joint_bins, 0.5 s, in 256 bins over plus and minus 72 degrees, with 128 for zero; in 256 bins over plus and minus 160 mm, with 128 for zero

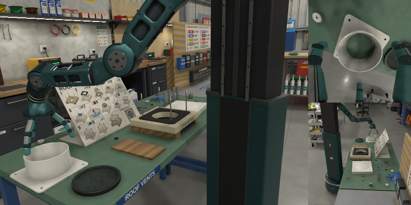R joints 46 34 55 -22 -55 -145, 434 -413 920, 0 0 -100, -28 96 0, 148, tips 0 -91 149, 79 46 149, -79 45 149. Torso joints 819. Base. Camera 544 431 1233, -55 -79 -26, -81 58 -6

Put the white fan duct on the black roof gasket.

128 130 114 124 138 135 255 128 128 128 128 128 128 128 128 128 128 128 128 128
